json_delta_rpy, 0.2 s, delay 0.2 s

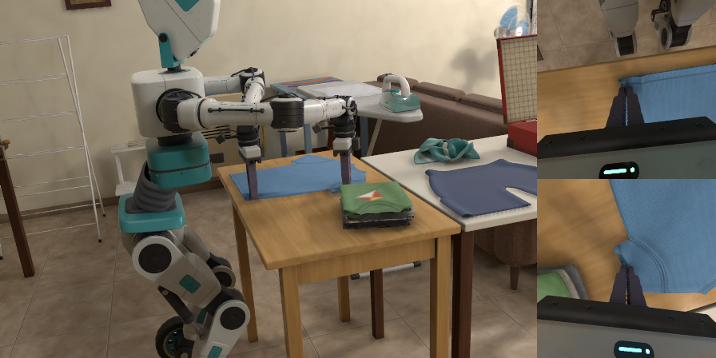R 538 -215 15, 0 0 -100, 54 84 0, 3. L 252 -141 14, 0 -1 -100, 1 100 -1, 5. Base. Camera -39 -1706 582, 20 93 -31, 97 -24 -9

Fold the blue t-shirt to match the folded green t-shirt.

{"right": {"position": {"x": -0.2, "y": 2.2, "z": 15.8}, "rotation": {"roll": -0.4, "pitch": -2.0, "yaw": 3.0}, "grip": 0.01}, "left": {"position": {"x": -0.3, "y": 0.3, "z": 6.9}, "grip": 0.05}}
